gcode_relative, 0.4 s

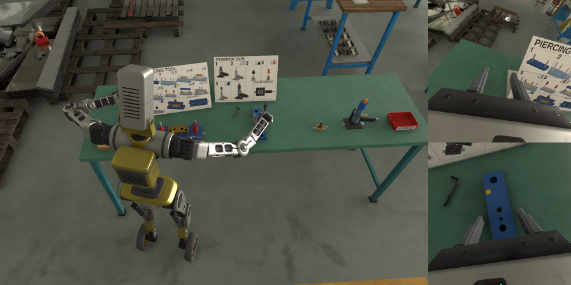R 587 -519 42, 59 18 -79, 29 -96 0, 73. L 483 278 247, 79 32 -53, 38 -92 0, 48. Base. Camera -762 -533 1518, 60 14 -79, 22 -98 -1

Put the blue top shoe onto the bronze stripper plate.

T1 G91 G1 X0.5 Y0.0 Z-20.5
